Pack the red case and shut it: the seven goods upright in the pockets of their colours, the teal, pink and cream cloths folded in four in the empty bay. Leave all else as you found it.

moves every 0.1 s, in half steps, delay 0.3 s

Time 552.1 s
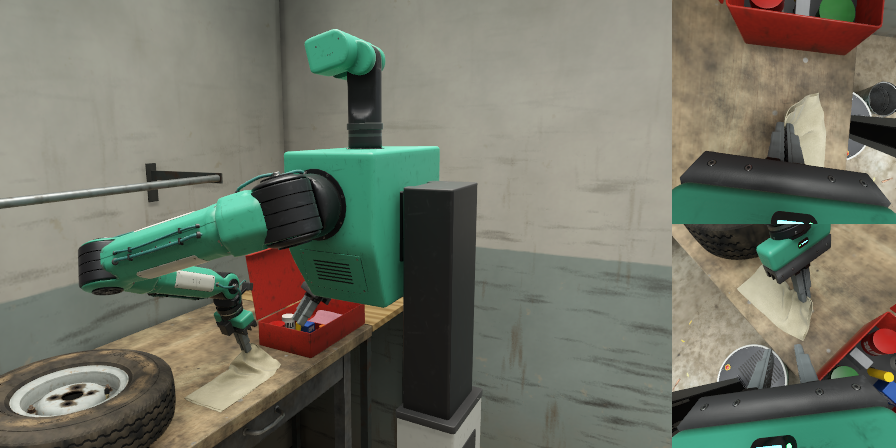C510 R468632595446581476459500591031e550563681 L434652596523593527579499439002e383567503

L506488487509510489500
L506486487510510490500
L507486485510510490500
L507486485510508490500
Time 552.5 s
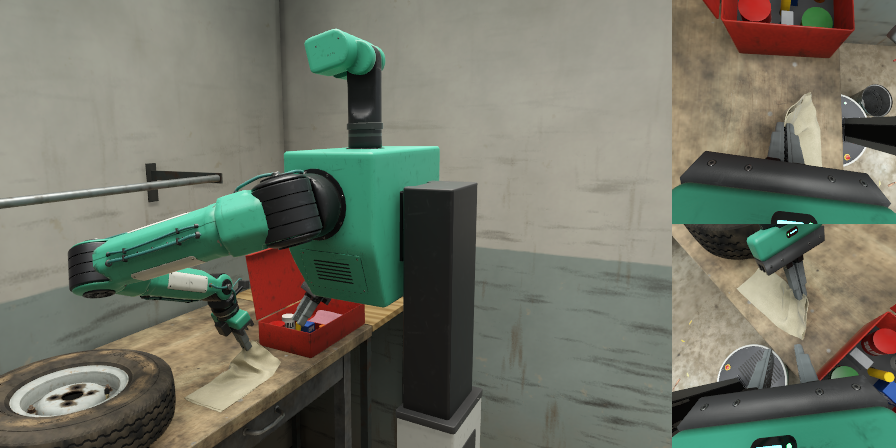C510 R468632595446581476459500591031e550563681 L435650593531589533575499433002e382566497

L507486488510508490500
L506488487509510492500
L506488487510510490500
L506486487509508489500
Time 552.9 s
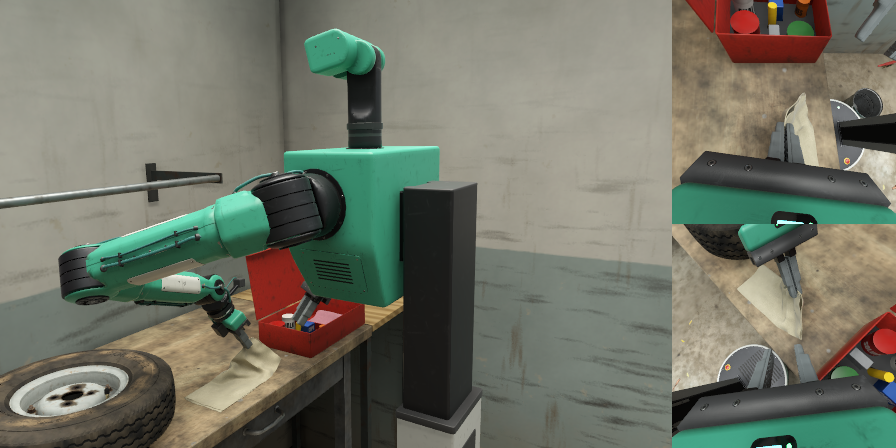C510 R468632595446581476459500591031e550563681 L436647591538585537570499429002e381567490

L504488488506508492500
L502492491505506497500
L502496494504502498500
hold
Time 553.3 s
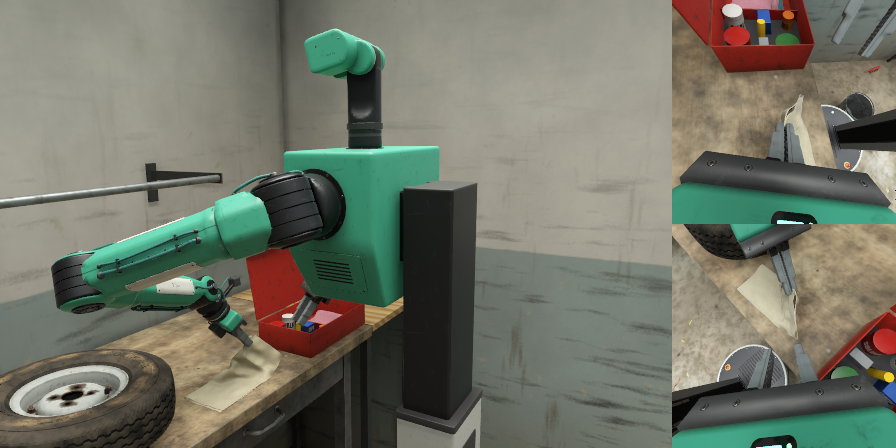C510 R468632595446581476460500591031e550563681 L437644589548578540565499424002e381569484

hold
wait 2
R490506497499500504500
R475512496497502507500
R463518495495502509500
